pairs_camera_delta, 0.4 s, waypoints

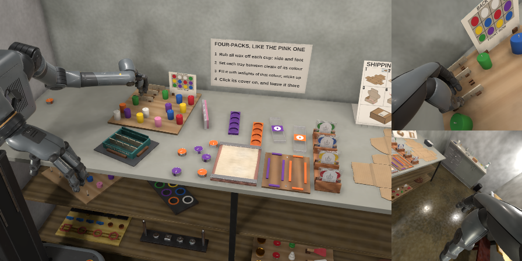R -309 97 850, 3 81 58, 98 9 -17, 96, tips 17 -13 122, 29 106 123, 6 107 125, -18 107 121. L -286 -209 2047, 3 81 58, -32 56 -77, 13, tips 16 -32 124, 25 -62 124, 6 -62 125, -13 -41 66. Base. Camera 1883, -3 -81 -58

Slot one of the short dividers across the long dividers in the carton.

R: position x=+0 y=+0 z=+0 | L: position x=-1 y=+11 z=+10 rotation rx=+0.1 ry=+0.0 rz=+0.1 grip=-1 thumb thumb_x=+0 thumb_y=+0 thumb_z=+0 index index_x=+0 index_y=+1 index_z=+0 middle middle_x=+0 middle_y=+1 middle_z=-1 ring ring_x=+0 ring_y=+0 ring_z=+0 | base forward=+0 left=+0 turn_left=+0.0
